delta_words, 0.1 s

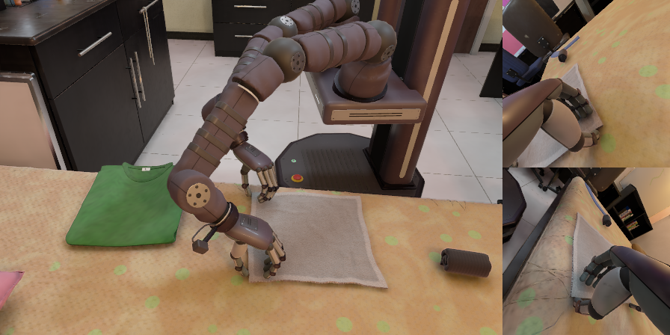R 16 672 790, -2 97 -24, 90 -8 -43, 32, tips 15 18 140, 21 65 141, 4 65 141, -12 66 136, -27 69 121. L 11 673 526, 7 100 0, -100 7 4, 32, tips 15 -18 140, 21 -65 141, 4 -65 140, -12 -66 136, -27 -68 121. Camera 690, 0 59 81, 100 0 0

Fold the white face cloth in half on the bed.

R right 5 down 2 near 2 tipaway 0 close 8t501505500i500495500m500495500r500495500l500494500 L right 5 down 1 tipaway 0 close 9t500495500i500506500m500505500r500505500l500505500
